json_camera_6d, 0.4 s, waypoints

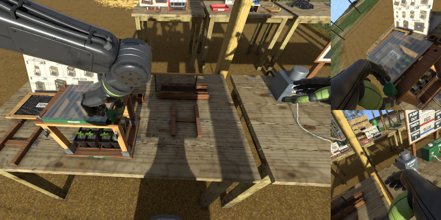R 376 -54 444, -55 -5 83, 73 -51 46, 79, tips 15 0 124, 21 94 125, 4 94 125, -12 93 122, -28 95 107. L -160 7 442, -4 65 76, 95 26 -17, 31, tips 15 -24 125, 24 -70 125, 6 -70 126, -10 -40 66, -22 -39 60. Base. Head 2 48. Camera 608, 0 -67 -74
{"right": {"position": [0.376, -0.054, 0.444], "rotation": [-0.400, -0.860, -0.317, 0.731, -0.508, 0.456], "gripper": 0.079, "thumb": [0.015, 0.000, 0.124], "index": [0.021, 0.094, 0.125], "middle": [0.004, 0.094, 0.125], "ring": [-0.012, 0.093, 0.122], "little": [-0.028, 0.095, 0.107]}, "left": {"position": [-0.160, 0.007, 0.442], "rotation": [0.305, -0.716, 0.629, 0.952, 0.257, -0.169], "gripper": 0.031, "thumb": [0.015, -0.024, 0.125], "index": [0.024, -0.070, 0.125], "middle": [0.006, -0.070, 0.126], "ring": [-0.010, -0.040, 0.066], "little": [-0.022, -0.039, 0.060]}, "base": [0.000, 0.000, 0.000], "head": [0.041, 0.833]}

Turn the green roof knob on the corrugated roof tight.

{"right": {"position": [0.376, -0.054, 0.444], "rotation": [-0.400, -0.860, -0.317, 0.731, -0.508, 0.456], "gripper": 0.079, "thumb": [0.015, 0.001, 0.124], "index": [0.021, 0.094, 0.125], "middle": [0.004, 0.094, 0.125], "ring": [-0.012, 0.094, 0.122], "little": [-0.028, 0.096, 0.107]}, "left": {"position": [-0.160, 0.007, 0.441], "rotation": [0.305, -0.715, 0.629, 0.952, 0.257, -0.168], "gripper": 0.008, "thumb": [0.016, -0.038, 0.121], "index": [0.023, -0.063, 0.124], "middle": [0.006, -0.062, 0.124], "ring": [-0.010, -0.040, 0.064], "little": [-0.021, -0.039, 0.058]}, "base": [0.000, 0.000, 0.000], "head": [0.041, 0.833]}
